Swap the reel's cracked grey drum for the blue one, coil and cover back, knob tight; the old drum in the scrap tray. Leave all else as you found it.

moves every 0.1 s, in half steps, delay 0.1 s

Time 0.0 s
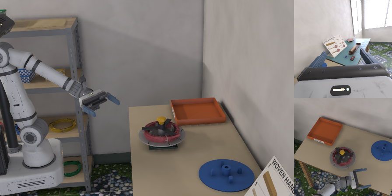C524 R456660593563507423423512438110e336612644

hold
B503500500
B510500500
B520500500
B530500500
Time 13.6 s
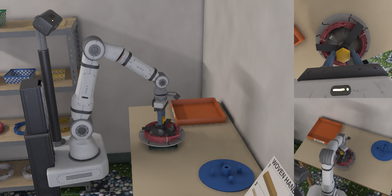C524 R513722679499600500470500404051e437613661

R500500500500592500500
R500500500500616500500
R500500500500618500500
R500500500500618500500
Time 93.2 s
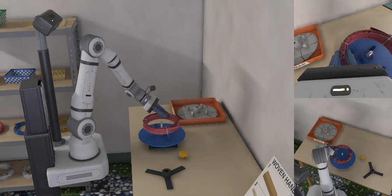C524 R522723699577560479473500404026e434614674

hold
R500500496
R500502492
hold
hold
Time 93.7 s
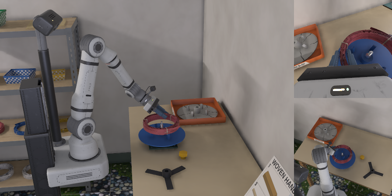C524 R522724698577560479473500404026e434614674

hold
R502514500
R502530500
R502546500
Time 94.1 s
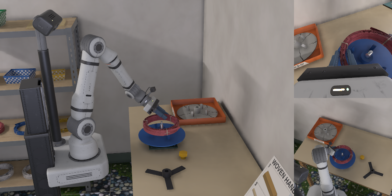C524 R522725698577560479473500404026e435614674

R500550500
R500542500
R500526500
R498510498
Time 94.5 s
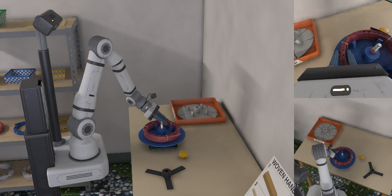C524 R522734698577560479473500404026e442617680

hold
R500500500
hold
R500500500500498500516
hold
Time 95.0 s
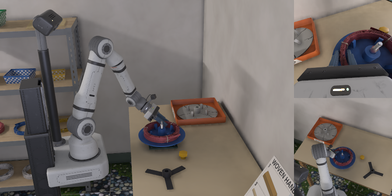C524 R522735698577560479473500404026e443618681

hold
hold
hold
hold
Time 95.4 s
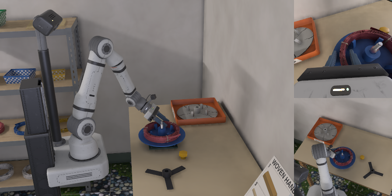C524 R522735698577560479474500403042e443618681

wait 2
R500486500
R500466500
R500434498500502500500
R500412494
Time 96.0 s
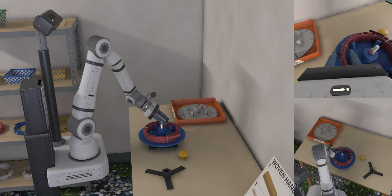C524 R522731698577560479474500403042e440617679

R499402476500508500500
R499404456500514500523
R498422430500520502500
R497442408502520502500
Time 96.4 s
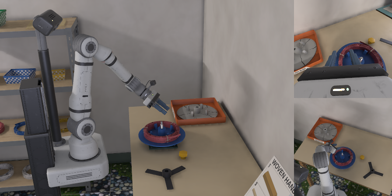C524 R522712692575561474467500405046e427612667

R497466394500522502500
R495484388500522500500
R495502388500522500500
R495512386500522502500
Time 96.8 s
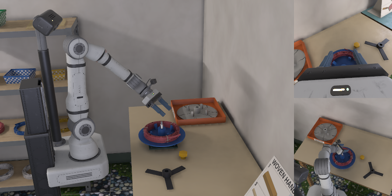C524 R521705670570562464454500411065e417610658

R495518386500522502500
R495524388500522502500
R495530390500522500500
R495536392500524502500
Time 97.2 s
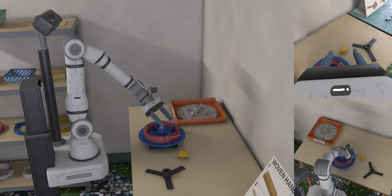C524 R520709647563563454441500419065e416610656

R495540394500524502500
R495544394500522502500
R495548396500522500500
R493554398500522500500
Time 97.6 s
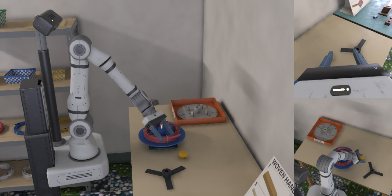C524 R519717625554564445429500430065e423611656

R493560402500522502500
R495562408500520502500
R498564426500514500500
R499562446500508500500
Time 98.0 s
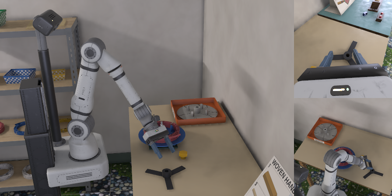C524 R518729606545565438419500441065e438613652

R499546472500504500500
R500526490
R500510500
hold
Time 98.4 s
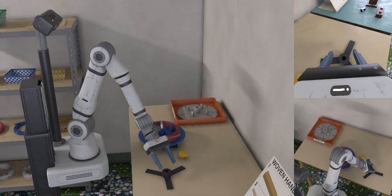C524 R517737600544565437418500443065e449617647

hold
R500500502
R500502502
R498514500
R498526500500500500491
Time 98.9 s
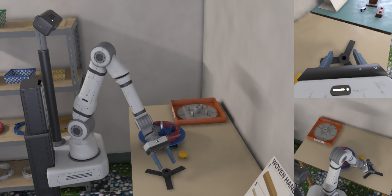C524 R517738601544565437418500443065e449617647

R500542500
R502550500
R500540500
R500522500
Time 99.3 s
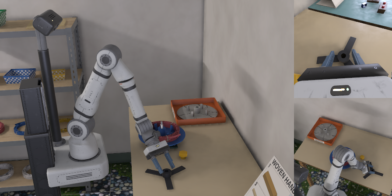C524 R517745601544565437418500443056e457621645

R498506500
R500502500
hold
R500500500500500500460
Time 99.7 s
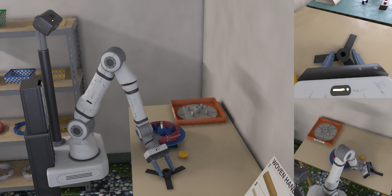C524 R517748600544565437418500443056e460623645

R500500500500500500460
R500500500500500500460
R500500500500500500460
R500500500500500500490
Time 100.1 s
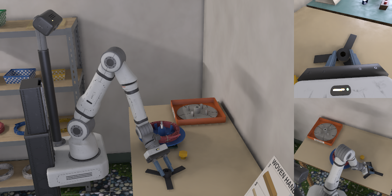C524 R517748600544565437418500443040e461623645

R500498500500500500490
R500498500500500500490
hold
R500500500
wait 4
R498484500
R498464504
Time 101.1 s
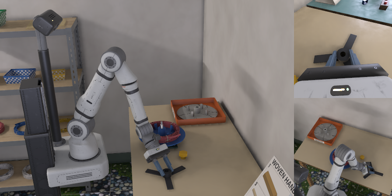C524 R517748601544565437418500443039e461623645

R499434520500494500500
R501414538500488500500
R500408560500484500500
R498416576500482500500
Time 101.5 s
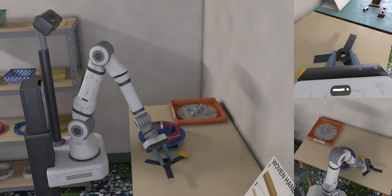C524 R517734606547565440421500439039e447616649

R498428590500482500500
R499436598500482500500
R499446604500480500500
R499452606500480500500
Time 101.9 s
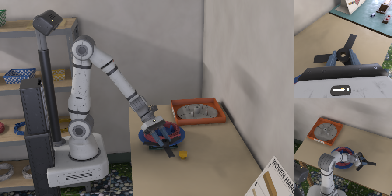C524 R517720624554564446429500429039e427611655

R497458608500480500500
R497462612502480500500
R497470614502480500500
R499476616500480500500
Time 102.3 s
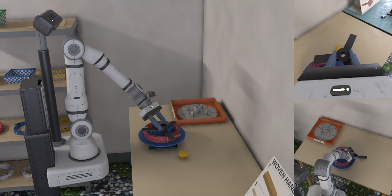C524 R516711647561565454440500420039e415610656

R499486616500480500500
R499496614500482500500
R499516596502486500500
R498534574500490500500
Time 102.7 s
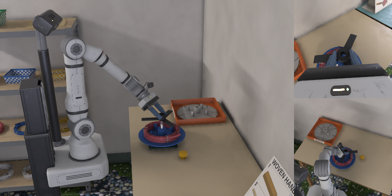C524 R516709670567564462451500413039e415610656

R499534542
R500524516500498500500
R500512500
R500504498
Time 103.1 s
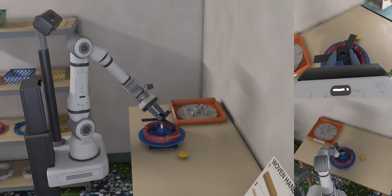C524 R516715678568564465454500411039e421611661

hold
hold
R500510500
R500522500
R500532500
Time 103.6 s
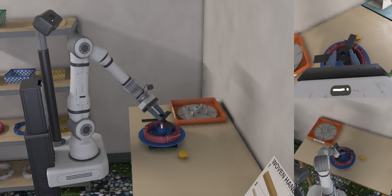C524 R515715677568564465454500411039e422611662

R500534500
R500536500
R500536500
R498528500
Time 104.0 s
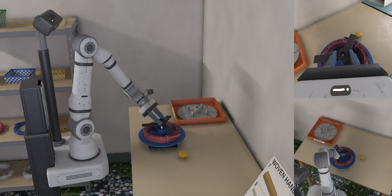C524 R516722677568564465454500411039e428612666

R498518500
R500510500
R500504500
hold
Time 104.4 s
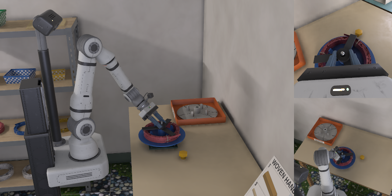C524 R515726677568564465454500411039e431612668

hold
R500500500500500500500
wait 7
R500500500500500500516
hold
hold
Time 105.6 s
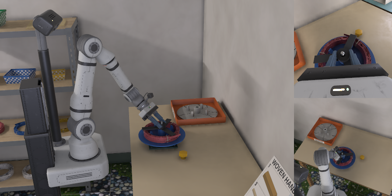C524 R515726677568564464454500411040e431613668

hold
hold
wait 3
R500484500
R502466498502500502500
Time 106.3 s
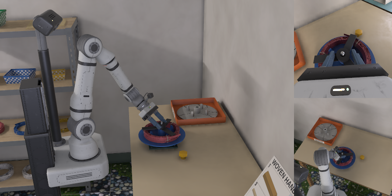C524 R515727677568564464454500411055e431613668

R506438490506502508500
R511424478508504516500
R525438455513506524500
R536470437517506532507
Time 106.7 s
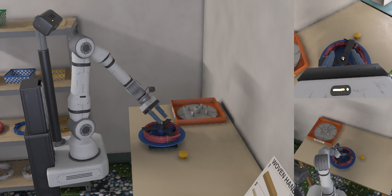C524 R517716675564569466452500412055e422611661

R544500429519506535500
R544516427519508535500
R542528429519508533500
R540538431519508533500
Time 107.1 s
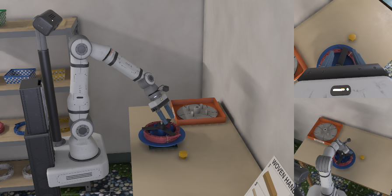C524 R525713662544586473448500415062e424611658

R538546433521506533500
R536550437521506533500
R532558441523508533500
R529564449523508531500
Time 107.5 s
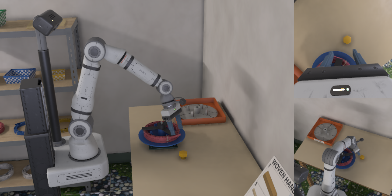C524 R533722648521597485443500418062e442614656

R523570459519506527500
R517568472515504520500
R508552486508504512500
R502530494
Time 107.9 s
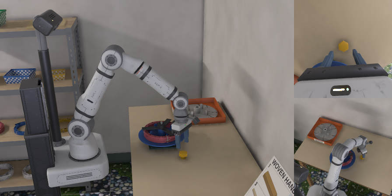C524 R538736639501600499439500420062e462623649

hold
R498502500
R500500500
hold
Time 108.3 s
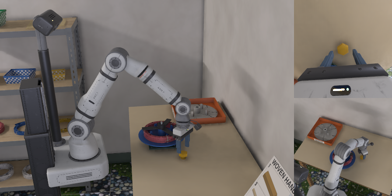C524 R538740638499600500439500421062e465625648

R500502500
R500512500
R500526500500500500491
R500542500
R500548500
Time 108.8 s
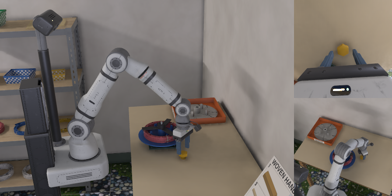C524 R538743638499600500439500421062e466626648

R500538500
R500520500
R500508500
hold
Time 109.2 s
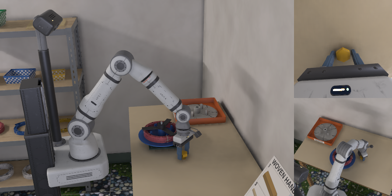C524 R538750638499600500439500421053e470628648

hold
R498498500500500500460
R498498500500500500460
R500500500500500500460
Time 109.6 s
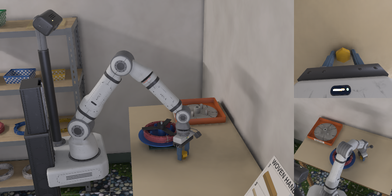C524 R538750638499600500439500421053e470628648

R500500500500500500460
R500500500500500500460
hold
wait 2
R500482500
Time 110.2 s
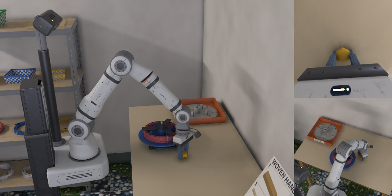C524 R538750638499600500439500421038e470628648

R500462500
R496430504500496500500
R490406512500490500500
R483396528500484500500
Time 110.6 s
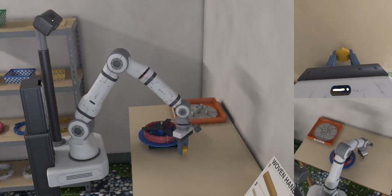C524 R538741639499600500440500420038e466626648

R473398543500482500500
R464412561500480500500
R456424571500480500500
R448440583500480502500
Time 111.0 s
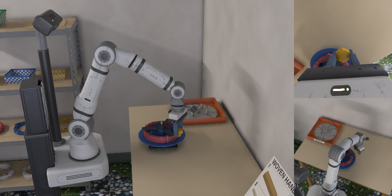C524 R532721649500600500451500413038e452618653

R444454590500480502500
R443470594502480500500
R441484594502482500500
R448506585502484502500
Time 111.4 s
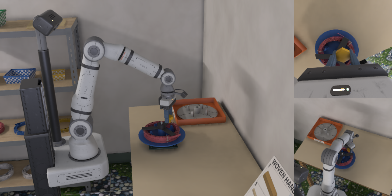C524 R520712667500600500464500407038e438613658

R458524569500488502500
R477530541
R490522514
R500512500502500500500
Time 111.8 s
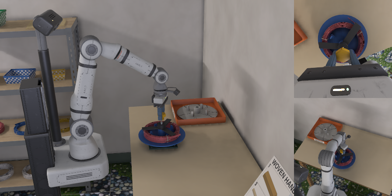C524 R513716679500600499470499404038e434612660

hold
R500500500
hold
hold
R500504500
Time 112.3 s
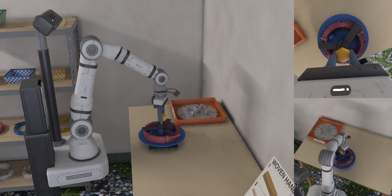C524 R513717679500600500470500404038e434612660

R500508502
R500510502
R500512500
R500512498
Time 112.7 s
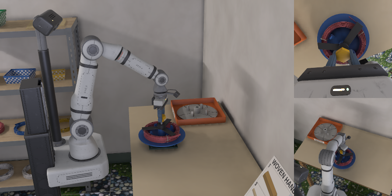C524 R513719679500600500470500404038e435613661

R500512500
hold
hold
R500502500500546500500
